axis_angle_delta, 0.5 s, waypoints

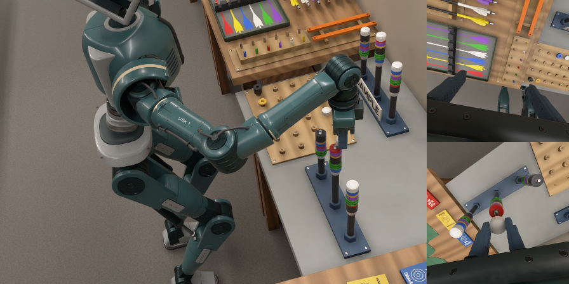R 478 -463 1059, 1 1 -100, 30 95 1, 27. L 507 303 1176, 0 0 -100, 0 -100 0, 110. Base. Camera 139 -1327 2049, 3 70 -72, 97 -20 -16

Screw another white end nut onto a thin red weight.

right position: -1.2 0.4 -0.4; gripper: 1.5
left position: 0.0 0.0 0.0
